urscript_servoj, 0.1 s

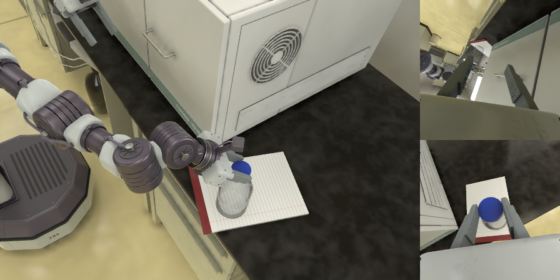R joints 67 71 23 27 -73 -52 -156, 482 -815 842, 70 -23 -68, -31 -95 0, 45. L joints 101 -9 -67 103 -69 -16 135, 383 -298 906, 19 -73 -65, 93 35 -11, 66. Torso joints 611. Camera 113 -1113 1562, 39 46 -80, 82 -57 8
servoj([1.1771, 1.2360, 0.3980, 0.4636, -1.2664, -0.9145, -2.7169]) # right
rq_move(144) # right
servoj([1.7572, -0.1636, -1.1709, 1.7929, -1.2039, -0.2765, 2.3523]) # left
rq_move(94) # left
set_torso([0.611])

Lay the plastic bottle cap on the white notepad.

servoj([1.1735, 1.2361, 0.3997, 0.4691, -1.2713, -0.9132, -2.7102]) # right
rq_move(166) # right
servoj([1.7571, -0.1624, -1.1707, 1.7952, -1.2045, -0.2768, 2.3533]) # left
